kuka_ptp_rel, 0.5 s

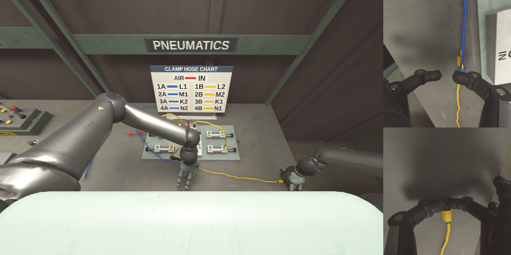R joints 63 77 -121 89 -41 -4 -82, 261 -547 9, -15 -1 -99, -99 -8 15, 0, tips 0 -10 128, 23 78 145, 0 7 130, -23 77 145. L joints 73 8 -116 107 -68 -24 -11, 318 13 83, 0 2 -100, 95 -33 -1, 15, tips 0 17 129, 23 -103 129, 0 -16 131, -23 -100 131. Torso joints 924. Base. Head 0 57. Camera 124 -3 817, 54 0 -84, 0 -100 0

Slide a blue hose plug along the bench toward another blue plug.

R: PTP_REL {A1 0.06, A2 0.02, A3 0.03, A4 0.34, A5 -0.13, A6 -0.33, A7 0.22}
L: PTP_REL {A1 -2.60, A2 -10.44, A3 0.88, A4 -11.87, A5 -0.01, A6 2.13, A7 -4.49}
L: GRIP(15.4)
